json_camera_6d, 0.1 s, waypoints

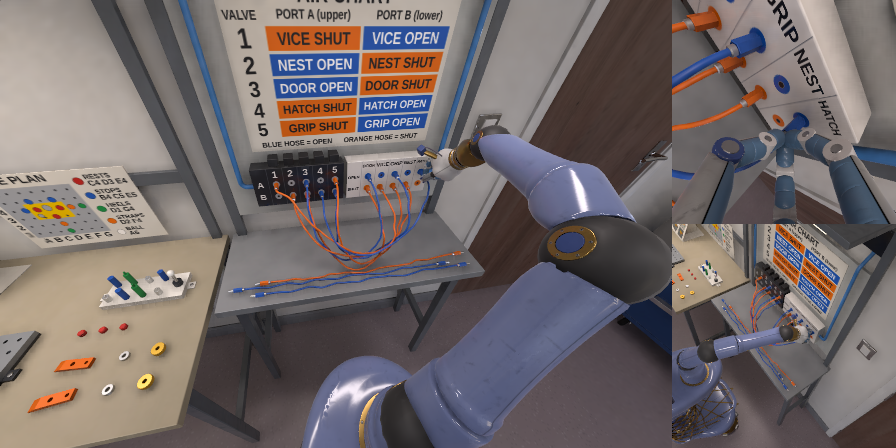R 298 -162 737, -15 6 99, 78 -61 16, 1, tips 0 -7 146, 6 5 146, -8 6 148. Base. Head -10 41. Camera 617, 0 -75 -66
{"arm": {"position": [0.298, -0.162, 0.737], "rotation": [-0.610, -0.791, -0.051, 0.778, -0.609, 0.156], "gripper": 0.001, "thumb": [0.000, -0.007, 0.146], "index": [0.006, 0.005, 0.146], "middle": [-0.008, 0.006, 0.148]}, "base": [0.000, 0.000, 0.000], "head": [-0.176, 0.717]}

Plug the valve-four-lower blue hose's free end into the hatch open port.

{"arm": {"position": [0.298, -0.160, 0.738], "rotation": [-0.610, -0.790, -0.056, 0.777, -0.611, 0.155], "gripper": 0.008, "thumb": [0.000, -0.014, 0.146], "index": [0.012, 0.007, 0.146], "middle": [-0.012, 0.007, 0.146]}, "base": [0.000, 0.000, 0.000], "head": [-0.181, 0.717]}
